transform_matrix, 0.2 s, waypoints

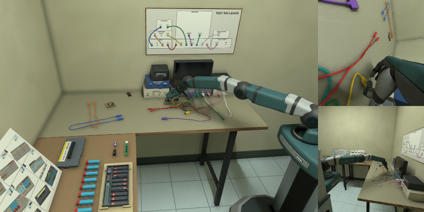R 593 -626 842, -19 -53 -83, 98 -12 -15, 5, tips 17 33 106, 18 62 108, 6 43 75. Base. Camera 862 762 1633, -11 -85 -51, -99 11 2
matrix: 0.016 0.982 -0.191 0.593 0.842 -0.116 -0.527 -0.626 -0.540 -0.152 -0.828 0.842; gripper: 0.005; thumb: 0.017 0.033 0.106; index: 0.018 0.062 0.108; middle: 0.006 0.043 0.075
base: 0.000 0.000 0.000

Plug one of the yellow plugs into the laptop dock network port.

matrix: 0.002 0.981 -0.196 0.593 0.843 -0.107 -0.527 -0.626 -0.538 -0.164 -0.827 0.837; thumb: 0.018 0.033 0.106; index: 0.018 0.062 0.109
